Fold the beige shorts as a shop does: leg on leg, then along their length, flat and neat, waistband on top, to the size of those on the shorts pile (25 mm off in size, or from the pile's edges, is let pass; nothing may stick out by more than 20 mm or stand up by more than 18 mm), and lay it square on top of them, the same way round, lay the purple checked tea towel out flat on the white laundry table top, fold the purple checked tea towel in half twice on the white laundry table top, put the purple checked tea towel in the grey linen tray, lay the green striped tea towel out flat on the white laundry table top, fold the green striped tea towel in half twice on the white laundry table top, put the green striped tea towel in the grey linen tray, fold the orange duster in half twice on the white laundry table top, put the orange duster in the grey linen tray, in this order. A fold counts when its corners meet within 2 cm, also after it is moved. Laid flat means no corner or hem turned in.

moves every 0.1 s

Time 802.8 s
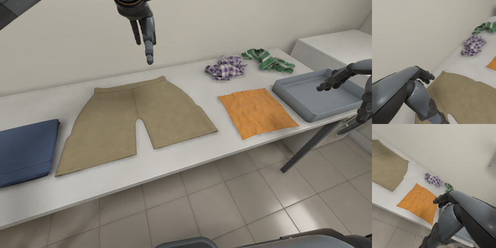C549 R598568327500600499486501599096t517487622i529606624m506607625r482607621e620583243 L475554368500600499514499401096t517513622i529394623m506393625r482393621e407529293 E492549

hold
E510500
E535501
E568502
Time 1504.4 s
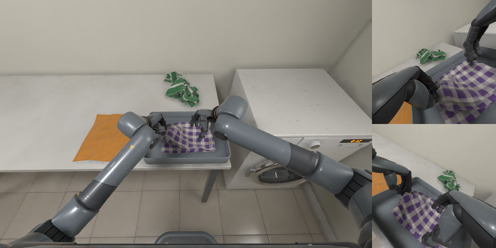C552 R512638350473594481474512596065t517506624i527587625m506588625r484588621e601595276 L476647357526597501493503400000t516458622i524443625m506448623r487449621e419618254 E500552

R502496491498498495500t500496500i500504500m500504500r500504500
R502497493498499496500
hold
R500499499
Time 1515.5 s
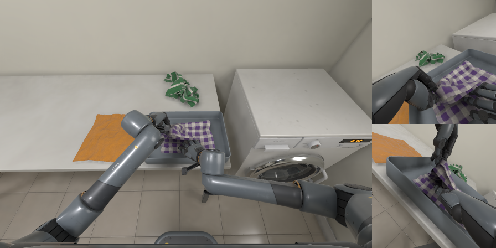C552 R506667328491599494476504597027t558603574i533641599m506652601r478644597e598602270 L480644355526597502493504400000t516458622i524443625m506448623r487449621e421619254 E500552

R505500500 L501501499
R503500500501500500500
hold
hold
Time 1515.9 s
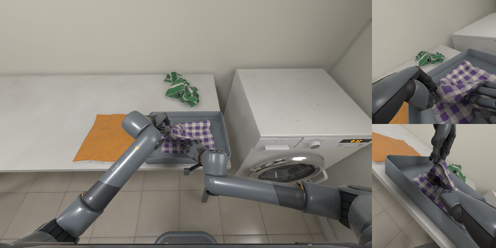C552 R508667328491599495476503597027t558603574i533641599m506652601r478644597e599601269 L481644355526597502493504400000t516458622i524443625m506448623r487449621e421619254 E500552

hold
R502500500
R505500500 L501501500
R508500500 L501502500
R510500501 L502503500
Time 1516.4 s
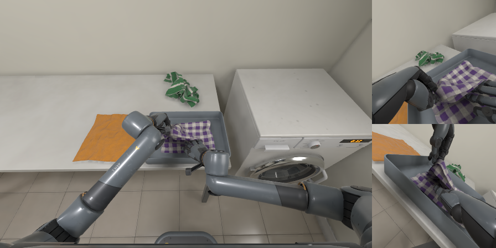C552 R510667328491599495476503597027t558603574i533641599m506652601r478644597e601600268 L481644355526597502493504400000t516458622i524443625m506448623r487449621e421619254 E500552

R511500501499501500500 L502504500
R511500500 L502504500
R511500500 L501504499
R511500500e508493498 L501504499
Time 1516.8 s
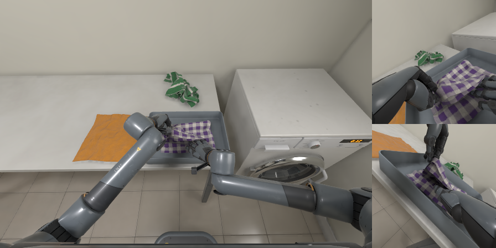C552 R514667328491599494477504597027t558603574i533641599m506652601r478644597e604598266 L482646355526597502493504400000t516457622i524443625m506448623r487449621e422619254 E500552

R511500500e508492499 L501504500500499501500
R511500500r500500501 L501504501
R511500500 L502504501500499502500
R511500500 L502504500500499503500
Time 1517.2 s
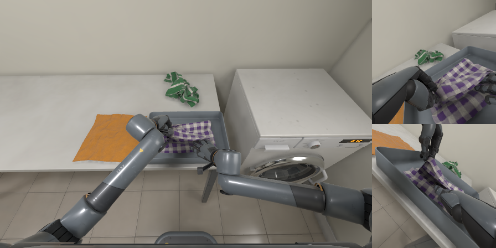C552 R519667328491599494477504597027t558603574i533641599m506652601r478645597e607595265 L483648355524597502494503400000t516457622i524443625m506448623r487449621e423620254 E500552

R512500500 L502504500500499503500
R511500500 L502505500500499503500
R510500500 L501505500500499503500
R508500500 L501504500500499503500
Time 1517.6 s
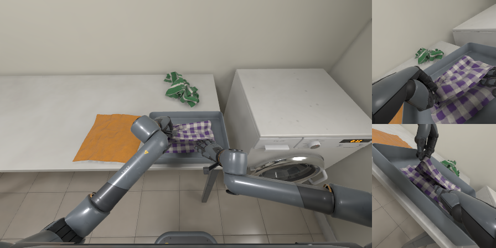C552 R524667328491599494477504597027t558603574i533641599m506652601r478644597e610593263 L483650355520598502495503400000t516457622i524443625m506448623r487449621e424620255 E500552

R506500500 L501503500
R505500500 L501502500500499501500
L500501500
hold
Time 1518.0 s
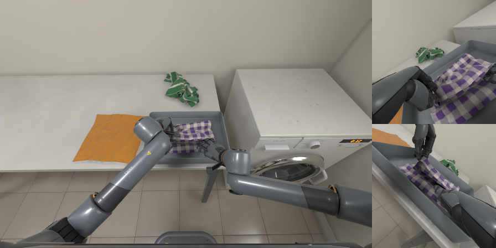C552 R526667328491599494477504597027t558603574i533641599m506652601r478644597e611592263 L483651355517598502497503400000t516457622i524443625m506448623r487449621e425620255 E500552

hold
hold
hold
L501496500
L503492500
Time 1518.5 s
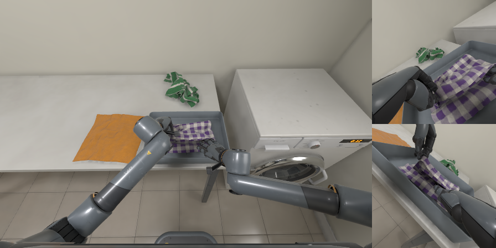C552 R526667328491599494477504597027t558603574i533641599m506652601r478644597e611592263 L484650355518598503497503400000t516457622i524443625m506448623r487449621e425620255 E500552

L504489501499501500500
R500500501 L504487503
L505486504499501500500e500497511
R501500501 L505487504
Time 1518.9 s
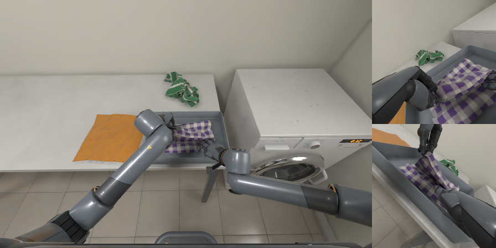C552 R526667329491599494477504597027t558603574i533641599m506652601r478644597e611592263 L485645356518598501496502400000t516457622i524443625m506448623r487449621e426619259 E500552

L504489504499500500500
R500500501501500500500 L504491505498500500500
L503492508
L503492511
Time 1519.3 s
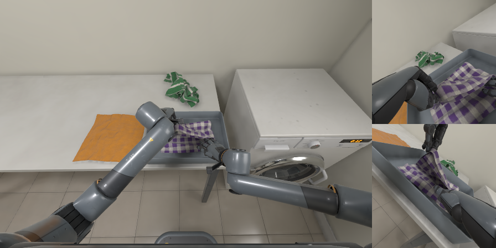C552 R526668329491599495477503597027t558603574i533641599m506652601r478644597e611592263 L487641360517598499495500400000t516457622i524443625m506448623r487449621e427618263 E500552

R500501501 L503493513
R500501501501500500500 L502494514
R500500501 L502496514
R500500501 L502497514
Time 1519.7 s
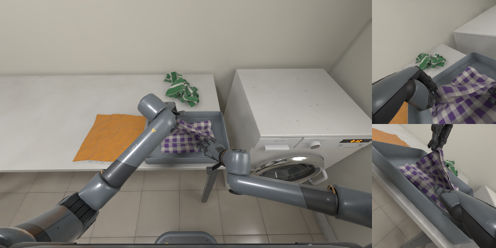C552 R526668329491599496477502597027t558603574i533641599m506652601r478644597e611592262 L488639366517599499495500400000t516457622i524443625m506448623r487449621e429616269 E500552

R500501501501500501500 L502499514
R499501501 L502500513
R499501501501500500500 L503500513501500500500
L502501513
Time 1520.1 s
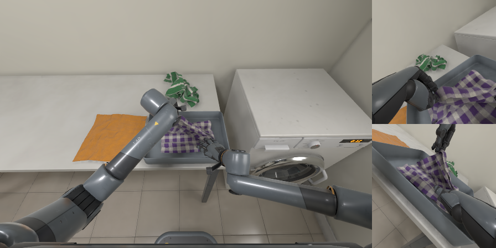C552 R526668330490599497477501597027t558603574i533641599m506652601r478644597e610593262 L490639372517599499495500400000t516457622i524443625m506448623r487449621e431615273 E500552

R500500501 L501502513
R499500501 L501502511
L502501508
R500500500501500500500 L501501505
